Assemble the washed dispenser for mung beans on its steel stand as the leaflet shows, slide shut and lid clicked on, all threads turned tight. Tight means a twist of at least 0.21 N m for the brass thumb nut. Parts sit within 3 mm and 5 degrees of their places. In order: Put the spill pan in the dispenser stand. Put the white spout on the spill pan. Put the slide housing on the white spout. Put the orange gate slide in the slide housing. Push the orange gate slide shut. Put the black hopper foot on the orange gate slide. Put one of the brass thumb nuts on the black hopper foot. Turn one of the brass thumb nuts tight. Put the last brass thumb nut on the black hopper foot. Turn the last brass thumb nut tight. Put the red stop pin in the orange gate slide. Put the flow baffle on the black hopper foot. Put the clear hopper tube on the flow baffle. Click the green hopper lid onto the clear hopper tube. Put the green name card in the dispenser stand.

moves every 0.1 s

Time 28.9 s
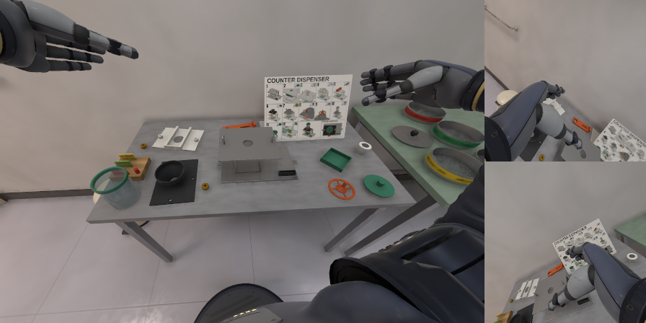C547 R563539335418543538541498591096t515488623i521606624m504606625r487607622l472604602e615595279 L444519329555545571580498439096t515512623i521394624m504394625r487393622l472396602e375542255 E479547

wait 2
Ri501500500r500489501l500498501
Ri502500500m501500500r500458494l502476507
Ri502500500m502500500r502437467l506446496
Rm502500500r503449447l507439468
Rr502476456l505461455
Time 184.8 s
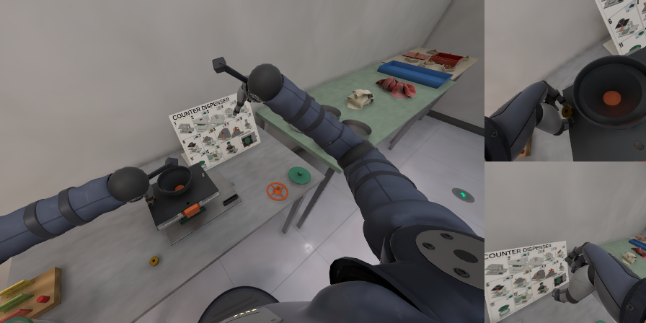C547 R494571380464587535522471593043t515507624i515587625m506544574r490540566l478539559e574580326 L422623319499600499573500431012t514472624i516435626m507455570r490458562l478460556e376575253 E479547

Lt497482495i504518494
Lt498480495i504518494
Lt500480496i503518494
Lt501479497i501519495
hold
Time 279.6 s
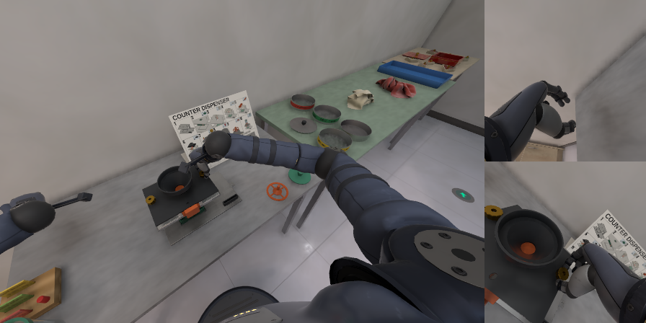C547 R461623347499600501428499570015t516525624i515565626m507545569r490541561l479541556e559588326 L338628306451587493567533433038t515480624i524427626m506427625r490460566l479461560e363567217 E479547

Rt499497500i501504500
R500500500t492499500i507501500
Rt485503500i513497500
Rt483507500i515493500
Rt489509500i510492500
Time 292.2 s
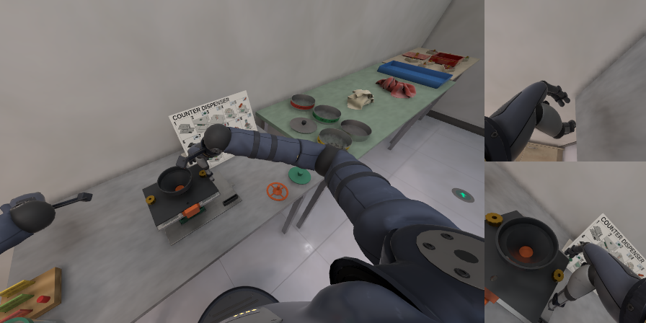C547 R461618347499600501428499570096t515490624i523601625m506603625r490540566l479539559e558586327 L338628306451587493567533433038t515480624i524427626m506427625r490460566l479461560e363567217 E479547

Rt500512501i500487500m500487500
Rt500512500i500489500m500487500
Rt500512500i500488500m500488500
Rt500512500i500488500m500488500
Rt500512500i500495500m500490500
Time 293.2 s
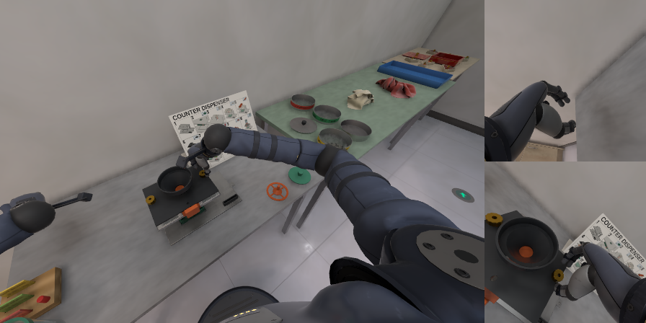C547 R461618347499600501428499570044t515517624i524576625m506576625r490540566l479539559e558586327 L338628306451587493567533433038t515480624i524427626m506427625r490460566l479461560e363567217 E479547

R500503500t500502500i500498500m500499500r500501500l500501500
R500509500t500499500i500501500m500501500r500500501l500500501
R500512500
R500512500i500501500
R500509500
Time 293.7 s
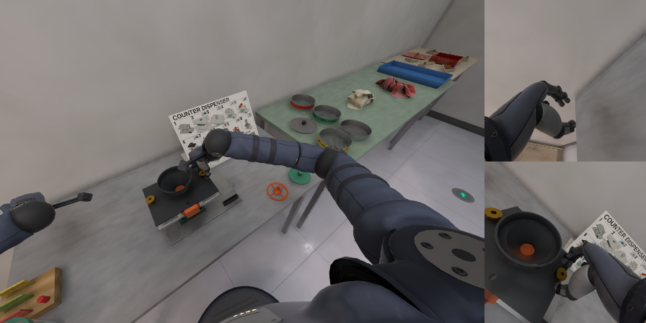C547 R461622347500600501428499570042t515518624i524576625m506575625r490540566l479539560e559588326 L338628306451587493567533433038t515480624i524427626m506427625r490460566l479461560e363567217 E479547

hold
hold
Rt500501500
Rt500505500i500495500m500496500
hold
Rt500505500i500495500m500496500
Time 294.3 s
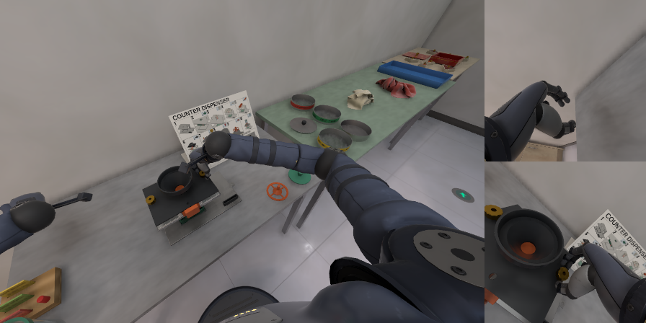C547 R461623347499600501428499570034t515522624i524571625m506572625r490540566l479539560e559588326 L338628306451587493567533433038t515480624i524427626m506427625r490460566l479461560e363567217 E479547

Rt500504500i500495500m500496500
Rt500504500i500495500m500496500
Rt500504500i500495500m500496500
Rt500499500i500495500m500496500
R500500500i500495500m500496500
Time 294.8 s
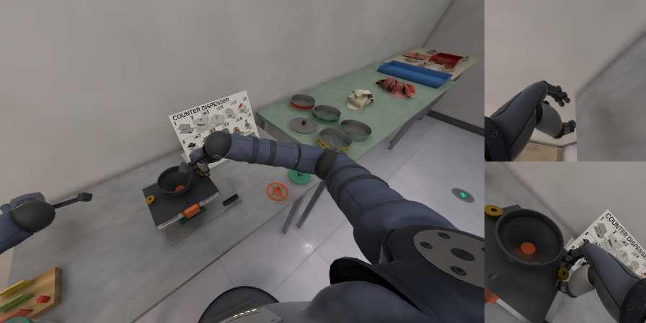C547 R461623347499600501428499570026t515524625i524564625m506566625r490540566l479539560e559588326 L338628306451587493567533433038t515480624i524427626m506427625r490460566l479461560e363567217 E479547

Ri500495500m500496500
Ri500501500m500496501
Ri500501500m500496501
Rm500495500
Rt500509498i499494499m500497498r500500499l500500499
Rt501518496i499489497m500493496r500500497l500500497
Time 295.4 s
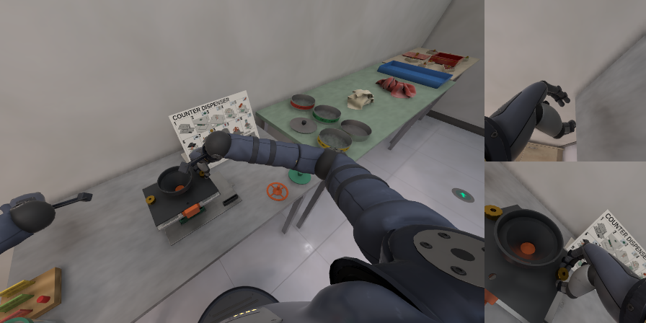C547 R461623347499600501428499570022t515525624i524562626m506562626r490540566l479539559e559588326 L338629306451587493567533433038t515480624i524427626m506427625r490460566l479461560e363567217 E479547

Rt502526492i498486495m499489494l501500497
Rt502527491i498486495m499488494r500500497
R500500499500504500500t502528491i497486495m499487494r500500497l501501497
R500500500500510500500t503530489i497484494m500486494
R500500500500514500500t504534486i497482492m500485492r500500497
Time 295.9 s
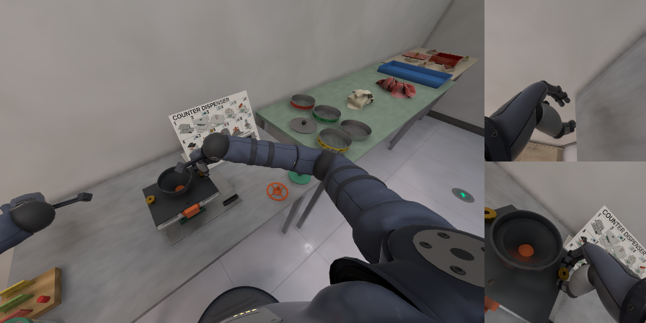C547 R461624347499600501434499575019t514527624i524561625m506561625r490540561l479540555e557589326 L338628306451587493567533433038t515480624i524427626m506427625r490460566l479461560e363567217 E479547

R500500500500515500500t504526491i498486495m500488495r500500497l500500498
R500500500500514500500t505525492l500500498
R500500500500514500500i497488496r500501497l500500498
R501500500500515500500t508528490i497486495m499486493l500501498e489500501
R501500500500515500500t510532487i497485494m499484492
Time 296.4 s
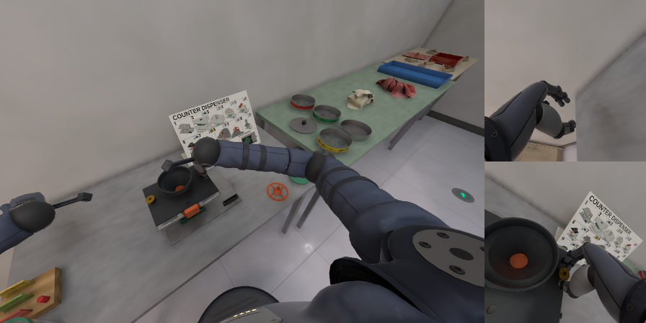C547 R461623347499600501459499591018t510528624i524560625m506562625r490541557l479541552e552590326 L338628306451587493567533433038t515480624i524427626m506427625r490460566l479461560e363567217 E479547

R501500500500515499500t512535485i496483493m499482491r500501499
R501500500500515499500l500501499
R501500500500515500500t513534485r499501499
R501500500500515500500r499501499
R501500500500515500500
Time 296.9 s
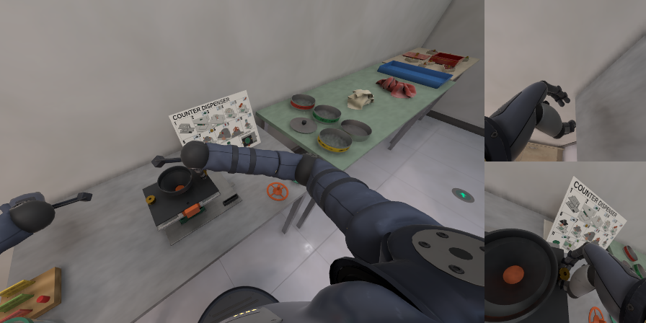C547 R461623347500600501485499599018t509528623i523560625m507562625r490542556l478542551e545592325 L338628306451587493567533433038t515480624i524427626m506427625r490460566l479461560e363567217 E479547

R501500500500515500500t515535485i497482492r500501500
R501500500500512499500
hold
hold
Rt516535484m498481490
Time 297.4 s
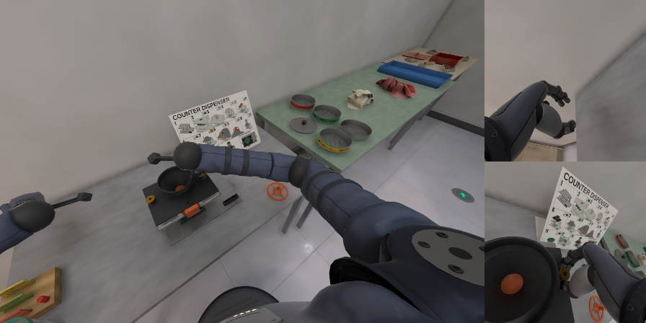C547 R461623347500600501498499600018t510528623i524559625m507562625r490543556l478542551e541593324 L338628306451587493567533433038t515480624i524427626m506427625r490460566l479461560e363567217 E479547

hold
hold
Rt517535484m502483491
Ri496481492m503485493
hold
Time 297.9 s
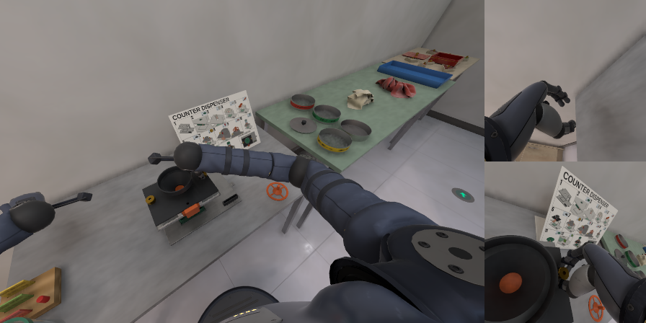C547 R461623347500600501498499600018t513528624i525561625m506561625r490543556l478542551e540593324 L338628306451587493567533433038t515480624i524427626m506427625r490460566l479461560e363567217 E479547

Ri495479491m500484492
Rt514534485i496480491m499484492
Rt507517496i498490497m499492497
Rt499501500i502499500m499501501
Rt498499500i500501500m500504501
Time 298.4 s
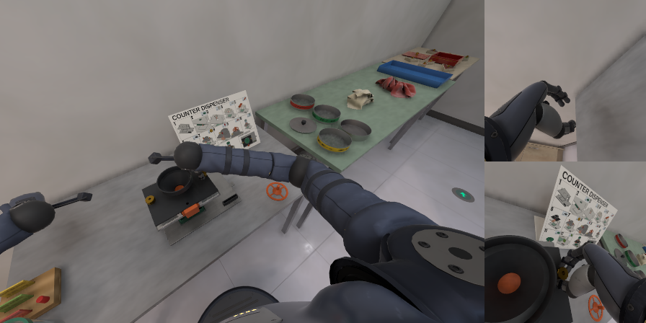C547 R461623347500600501498499600021t513526624i525563626m505561625r490543556l478542551e540593324 L338628306451587493567533433038t515480624i524427626m506427625r490460566l479461560e363567217 E479547

Rt499498499i500502499m501505500
R498500499t501497499i500503499m501505499
Rt502493500i500509500m500509500r500499502l500499502
Ri500509500m500509500r500497504l500499503
Rt501497501r500498506l501497504
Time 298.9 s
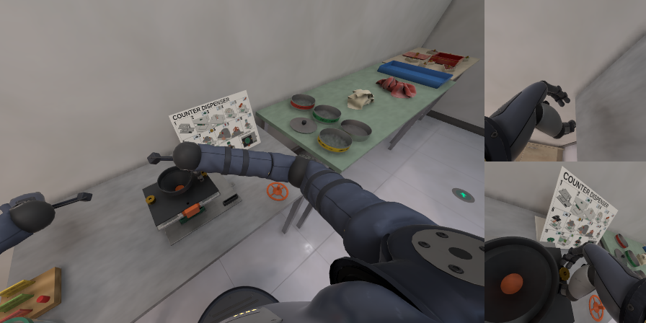C547 R461623347500600501498499600038t514519624i525572625m506572625r490541559l478541553e540593324 L338628306451587493567533433038t515480624i524427626m506427625r490460566l479461560e363567217 E479547

Ri499503500r500499503l501499505
Rt501501500r500500502
Rr500500502l500500503
Rt500501500l500499502
Rr500500502l500500502
Rr500500502
Rr500500502
Rr500500502
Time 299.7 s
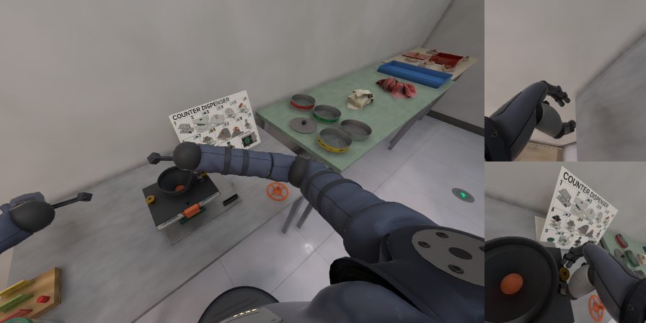C547 R461623347500600501498499600039t515520624i524574625m506574625r490540565l478539559e540593324 L338628306451587493567533433038t515480624i524427626m506427625r490460566l479461560e363567217 E479547

hold
R500500500500487500500
R500500500500466500500e533492506
R501500500500452500500
R502499500499448501500
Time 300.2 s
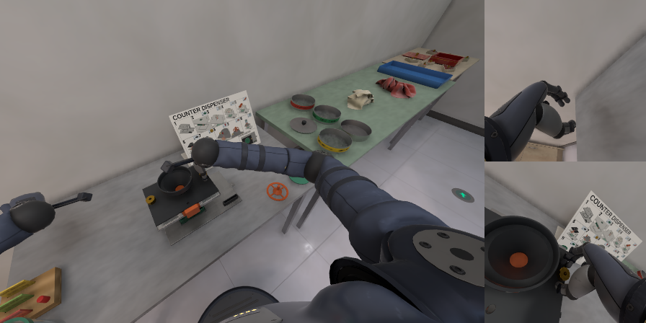C547 R461624347501600501448500585038t515520624i524574625m506574625r490540566l478540559e551590326 L338628306451587493567533433038t515480624i524427626m506427625r490460566l479461560e363567217 E479547

R501498501500462501500
R500498501500483502500
R499499500500496501500
hold
hold
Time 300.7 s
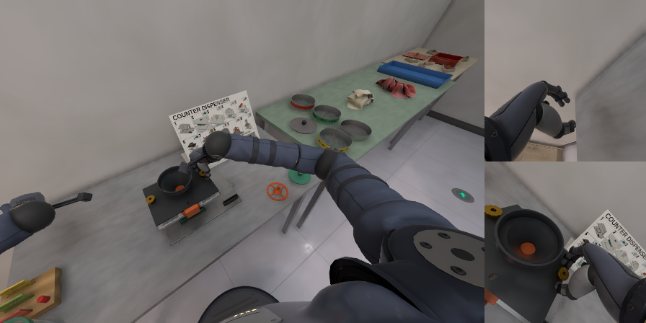C547 R461623347499600501428499570038t515520624i524574625m506574625r490540566l478540559e559588326 L338628306451587493567533433038t515480624i524427626m506427625r490460566l479461560e363567218 E479547

Rt500505500i500496500m500496500
hold
Ri500495500m500496500
Rt500504500i500495500m500496500
Rt500499500m500496500
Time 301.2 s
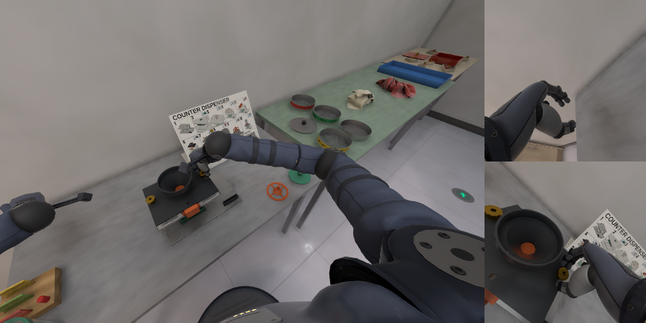C547 R461623347499600501429499570028t515525624i524567625m506568625r490540566l478540559e559588326 L338628306451587493567533433038t515480624i524427626m506427625r490460566l479461560e363567217 E479547

Ri500495500m500496500
Ri500495500m500496500
Ri500495500m500496500
Ri500495500m500496500
Ri500500499m500496501
Ri500501499m500496500
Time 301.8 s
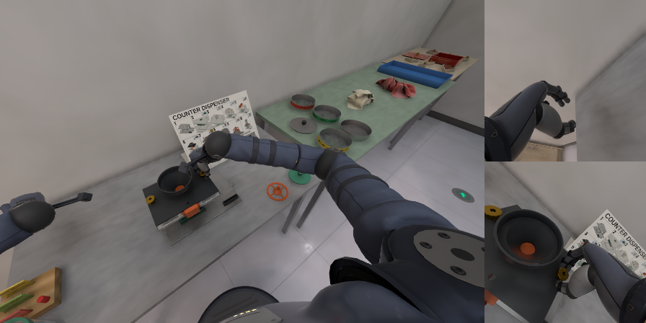C547 R461623347499600501429499570024t515523624i524562626m506562625r490540566l478540559e559588326 L338628306451587493567533433038t515480624i524427626m506427625r490460566l479461560e363567217 E479547

Rt501509499i499495499m500497499
Rt502522494i498488497m500492495r500500497l501500498
Rt502522494i498487497m499491495
R500500499500504500500t502524492i498486495m499489495r500500497l501500497
R500500499500510500500t502525492m499489495r500500497
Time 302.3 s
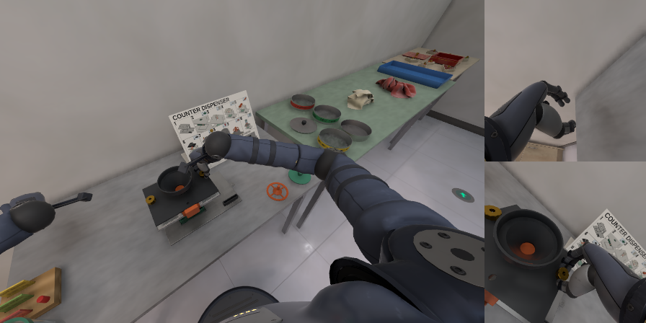C547 R461623347499600501429499571020t515526624i524561626m506561625r490540564l479540557e558589326 L338628306451587493567533433038t515480624i524427626m506427625r490460566l479461560e363567217 E479547

R500500500500513500500t503526492i497484495m500488495r500500497l500500498
R500500500500514500500i497485495r500500497l500500498e491500501
R501500500500515500500t506526491r500500497l500500498
R501500500500515500500t508528490i497485494m499486494l500501498
R501500500500515499500t509531488i497483493m499484492r500501497l500501498
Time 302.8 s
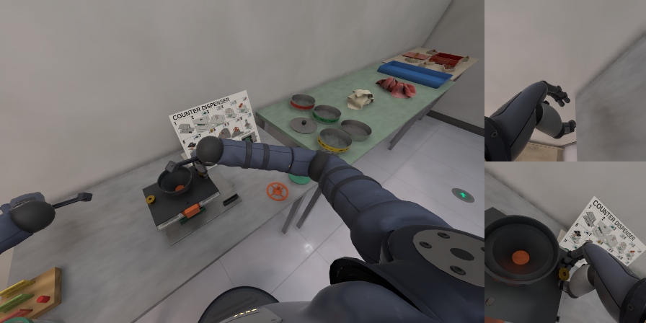C547 R461623347499600501449498586018t510527624i524559626m506562625r490540559l479540554e554590326 L338628306451587493567533433038t515480624i524427626m506427625r490460566l479461560e363567217 E479547

R501500500500515499500t511535486i496482492m499482491l500501498
R501500500500515500500t513536485i495482492m499481490l500501498
R501500500500515500500i495482492m498480490r500501499
R502500500500511499500t517536485l500501499
hold
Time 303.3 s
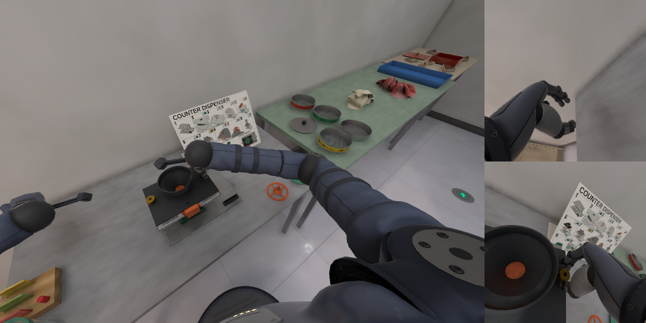C547 R461623347500600502474498597017t505528623i525557625m507562625r490541557l478542551e547592325 L339629306451587493567533433038t515480624i524427626m506427625r490460566l479461560e363567217 E479547

R502500500499502500500t520536484r499501499
hold
hold
Rt520536484i494481491r500501500
hold
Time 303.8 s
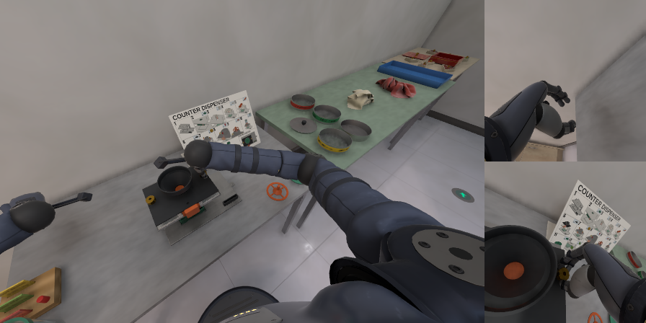C547 R461623347500600501476499597016t508529623i526559625m506561625r490542556l478542551e547592325 L338628306451587493567533433038t515480624i524427626m506427625r490460566l479461560e363567217 E479547

Rt521536484i494479491
hold
Rt520537483i492478490m499484492
R499500500500500500500i488477489
Ri488476488m500486493
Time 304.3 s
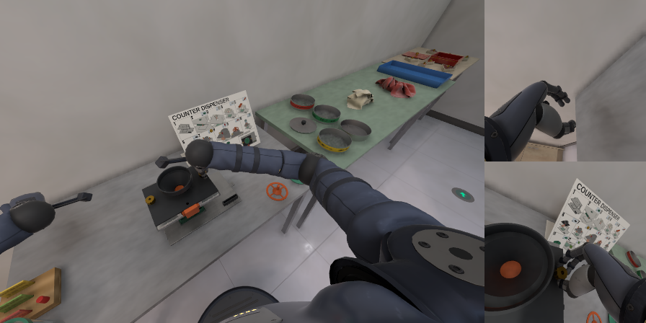C547 R462623347500600501476499597015t513528624i526561626m505555623r490543556l478542551e547592325 L338628306451587493567533433038t515480624i524427626m506427625r490460566l479461560e363567217 E479547

Rm500490495
Ri495473487m500491495
Ri497474488m499494497
Rt514536483m500499500
Rt513535484i496475489
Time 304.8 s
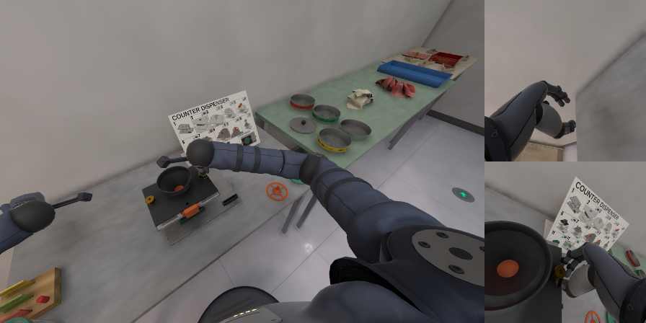C547 R462623348501600501476499597012t517528624i526562626m505550621r490543556l478542551e547592325 L338628306451587493567533433038t515480624i524427626m506427625r490460566l479461560e362567217 E479547

Rt506518495i496487495m500501500
Rt499500500i499500500
Rt500498500i500501500m500502500
Rt501497500i499502500m500503500
Rt502497500i499504500m500505501
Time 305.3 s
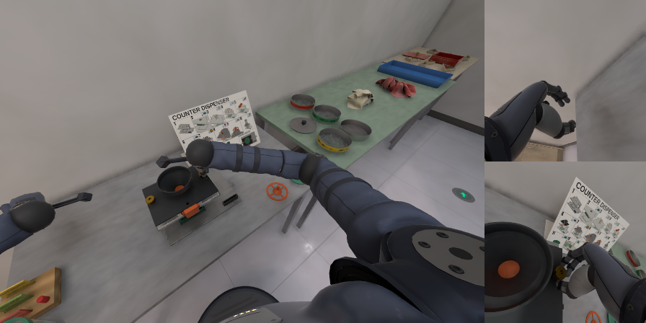C547 R462624348500600501477499597018t515525624i524564627m505551620r490543556l478542551e547592325 L338628306451587493567533433038t515480624i524427626m506427625r490460566l479461560e362567217 E479547

Rt501493500i500509499m500516503r500499502l500499502
Rt500491500i500510499m501523504r500497504 L499500500
Rt499496500i500507499m502526504r500498506l501498506
R500500500t499500500i500502500m501512502r500499504l501499503 L500500501
Rt500503500m501501501l501498503
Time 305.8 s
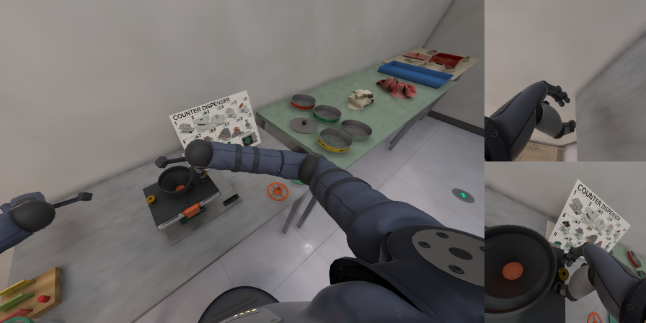C547 R462623347500600501476499597042t515519624i524574626m506577625r490540562l478540556e547592325 L339628306451587493567533433038t515480624i524427626m506427625r490460566l479461560e363567218 E479547

Ri500499500m500496500r500500502l501499503
R501500500r500500502 L501500500
Rr500500502l500500502
Rr500500502l500500502
R500500500r500500502l500500501
L500500499
hold
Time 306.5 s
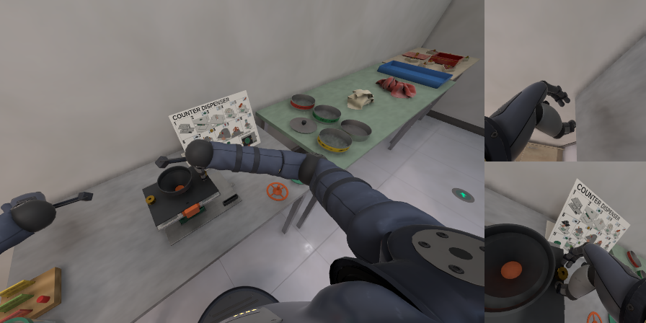C547 R462623347500600501476499597038t515520624i524573626m506574625r490540566l479539560e547592325 L339628306451587493567533433038t515480624i524427626m506427625r490460566l479461560e363567218 E479547

R499500499500491500500
R497500498500475500500
R498499499500466500500 L500499500
R500499500500464501500
R500499500500473501500
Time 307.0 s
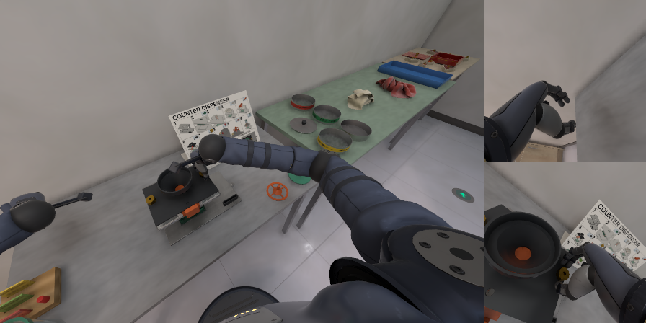C547 R461624347500600501436499577038t515520624i524573626m506574625r490540566l479539560e556590326 L338628306451587493567533433038t515480624i524427626m506427625r490460566l479461560e363567217 E479547

R500499500500488501500
hold
hold
Ri500499500 L500500499
Rt500504500i500495500m500495500
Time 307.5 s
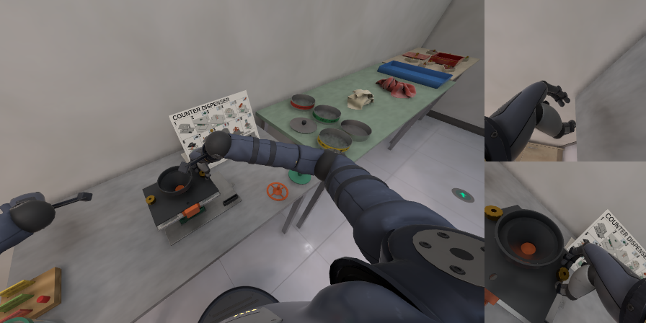C547 R461623347499600501428499570038t515520624i524573626m506574625r490540566l479539560e559589326 L338628306451587493567533433038t515480624i524427626m506427625r490460566l479461560e363567217 E479547

L501500501
Rt500504500i500494500
Rt500503500i500494500m500495500 L500500500
Rt500503500i500494500
Rt499500500i500494500m500495500
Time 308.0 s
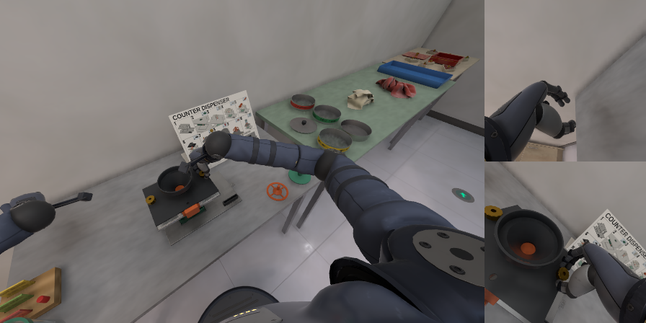C547 R461623347499600500429499570025t516525624i524564626m506566625r490540566l479539560e559589326 L339628306451587493567533433038t515480624i524427626m506427625r490460566l479461560e363567218 E479547

Rt499499500i500494500m500495500
Ri500499499m500495500
Rt500499500i500500499m500495500
Rt501510498i499493498m500497498
Rt502523494i498487497m499491496r500500497l500500498
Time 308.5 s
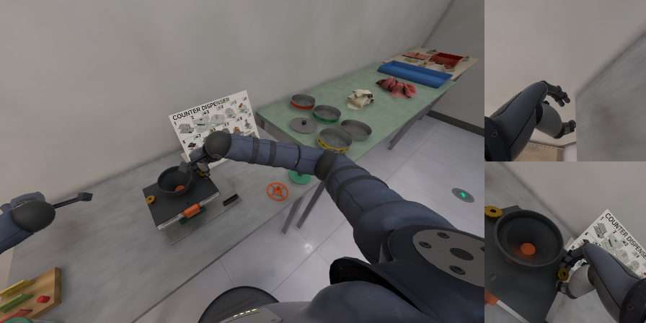C547 R461623347499600501429499570022t515524624i524562625m506562626r490540566l479539560e559589326 L339628306451587493567533433038t515480624i524427626m506427625r490460566l479461560e363567217 E479547

Rt503530490i497483494m499488493l501500497
R501500500500504500500t502526492i497485495m499488495r500500497e499498501
R501500500500510500500t502526491i497484494r500500497l501501497e495499501
R501500500500513499500m500488495r500500497
R501500500500514499500t504526491l500500498
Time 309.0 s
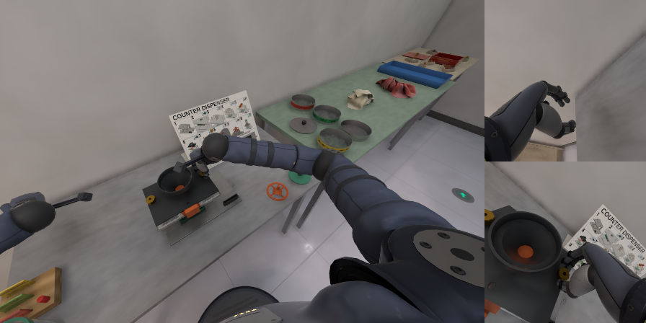C547 R461623347499600501438499578019t513527624i524560626m506562625r490540561l479540555e557589326 L339628306451587493567533433038t515480624i524427626m506427625r490460566l479461560e363567218 E479547

R501500501500515500500m500487494r500500497l500500498
R501500501500515500500t507529489i496483493m499485493l500500498
R501500500500515500500t509533487i496482493m499483492r500501497l500501498
R502500500500515499500t511536485i496480492m499481491l500501498
R502500501500515499500t513536485
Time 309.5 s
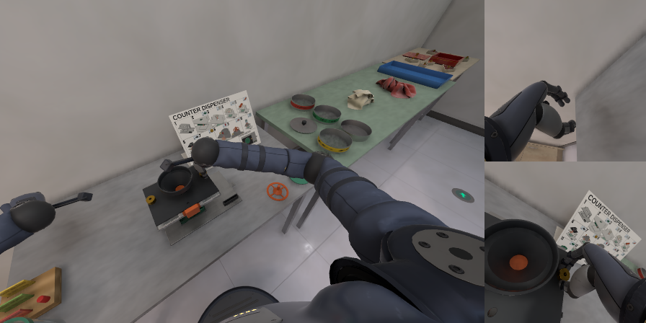C547 R461623347499600501461499592018t508528623i525558625m508562625r490541557l479540552e551591325 L339629306451587493567533433038t515480624i524427626m506427625r490460566l479461560e363567218 E479547

R502500500500515500500t514536485m497480490r500501499l500501499
R502500500500511500500t516537484i494483492 L501499500
R502500500500505499500
R502500500500502499500t519536484m497479489r499501499
hold
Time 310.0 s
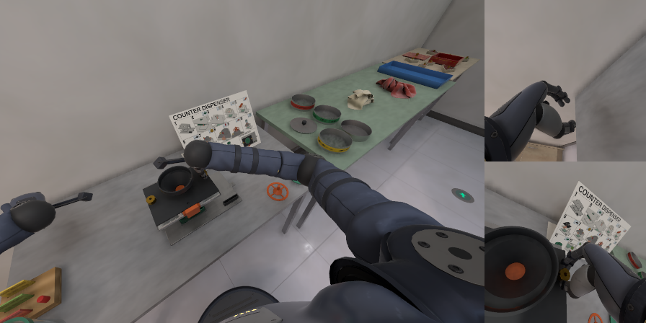C547 R461623347500600501475499597017t507528623i524557625m509563626r490542556l478541551e547592325 L339629306451587493567533433038t515480624i524427626m506427625r490460566l479461560e364567218 E479547

Rt520537484i496481491r499501499
hold
Rt520537483m494479488
hold
Rt521537483m497479489 L500499499
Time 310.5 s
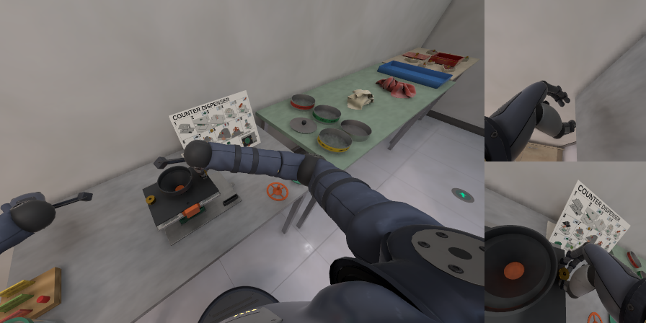C547 R461623347500600501476499597016t509528623i526558625m503560624r489543556l478541551e547592325 L339628306451587493567533433038t515480624i524427626m506427625r490460566l479461560e363567218 E479547

R500500500i493478490m505490496
Rt518535485i492476489
Rt509517495i496488496m502496498
Rt497500499i501497499m497500499
Rt497499499i501499499m496501499
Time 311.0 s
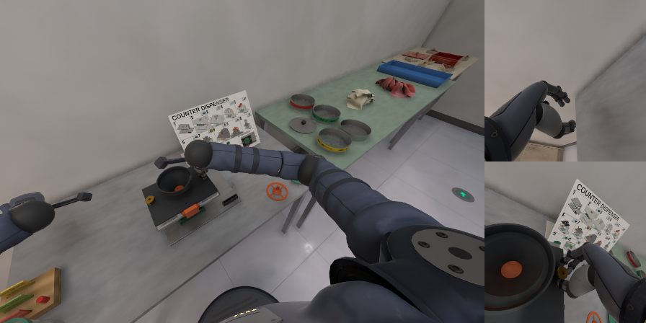C547 R461623347500600501476499597017t512527624i527561626m503557623r489543556l478541551e546592325 L338628306451587493567533433038t515480624i524427626m506427625r490460566l479461560e363567217 E479547

Rt498498500i501501499m497503500
Rt500498500i501503499m498504500
Rt503494500i501512499m499511501r500499502l500499502
Rt505492501i499512500m503514502r500499504l501497503
Rt504496501i498508500m505510502r501497505l501498505 L501500501
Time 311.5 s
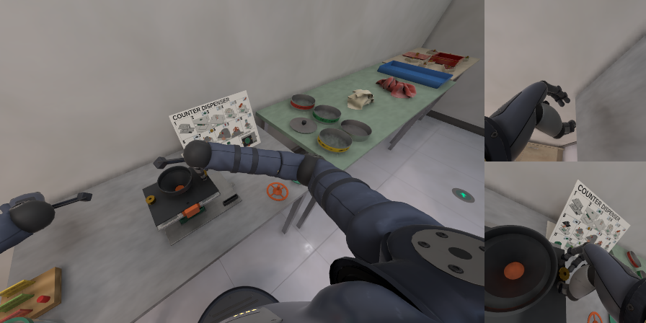C547 R461623347500600501476499597034t512521624i528571625m500568624r490541558l478540553e546592325 L338628306451587493567533433038t515480624i524427626m506427625r490460566l479461560e363567217 E479547

Ri497502500r500499506l501499503
Rt501502500i497500500m503501500l500500502
R501500500m502501500r500501503l500500502
Rr500500502
Rr500500502l501500502
Rm501500500r500500502l501500502
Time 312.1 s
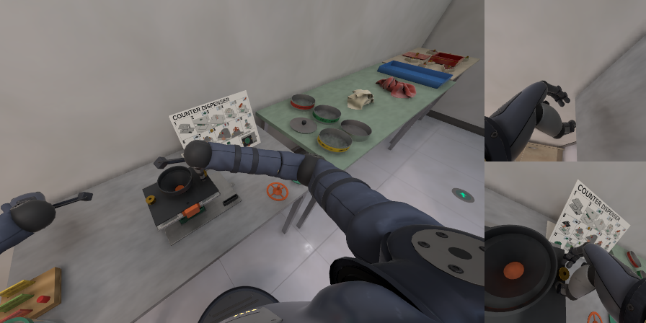C547 R461623347500600501476499597038t514520624i524573625m506573625r490540565l479539558e546592325 L339628306451587493567533433038t515480624i524427626m506427625r490460566l479461560e363567218 E479547

hold
Rl500500501
hold
Lt499501500i499498500m500501500
Lt499509502i498489502m499511494
Lt500520501i496478501m499525477
R499500500 L499500499t500527499i493475499m500528458
Lt500524497i494479496m499518461
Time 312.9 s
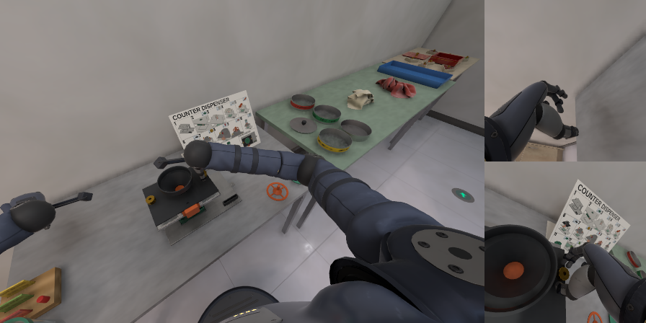C547 R461623347500600501476499597038t514520624i524573625m506573625r490541566l479539559e546592325 L339628306451587493567533433050t515493626i521410627m506446610r490460566l479461560e363567217 E479547

Lm501504474
Li498496498m501501492
Lm501499496
R501499500 L501500501
hold
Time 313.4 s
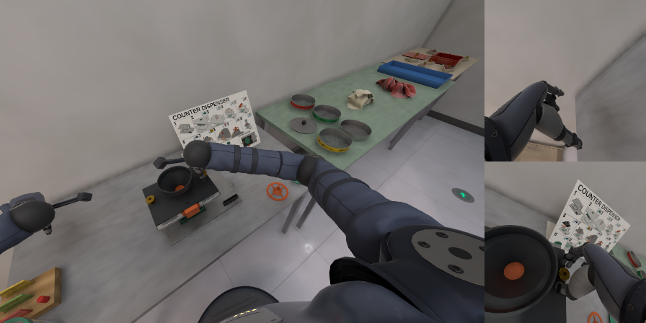C547 R461623347500600501476499597038t514520624i524573625m506573625r490541566l479539559e546592325 L338628306451587493567533433070t515512623i516399625m506457576r490460566l479461560e363567217 E479547

R500497500 L502501497499499500500t500488501i499506500m500500499
R500489500 L505504488498499499500t500483501i499511500
R500484500 L508508478498499498500t501484501
R501485499501498499500e500490505 L512513468498499497500t500487500
R505489500503496498500 L515517461498499497500t500486500i500507499
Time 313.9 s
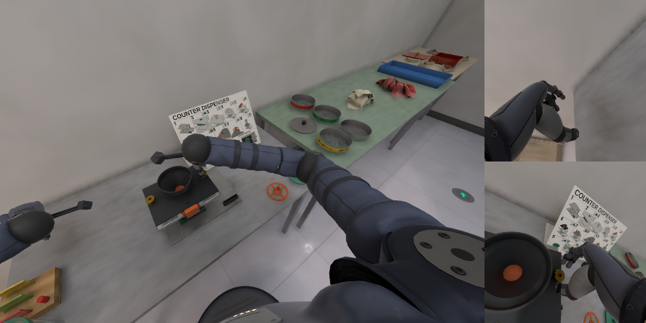C547 R461618347501600502475499597038t515520624i524573625m506573625r490541566l479539559e546590326 L342632297453588490569529433046t515494624i515410625m506456574r490460566l479461560e363567212 E479547

R513493504506493497500 L517518458497500498500t500487500i500512500
R523498506508489496500 L519517457496501498500t500489500i500512500
R532505507509487494500 L519515456495503498500t500492500i500512500
R539512506509487493500 L519514456493504497500t500496499i501506499m500500499l500500499
R542519504509487493500 L519514457491505496500t500503500i500502500m500501500l500499500
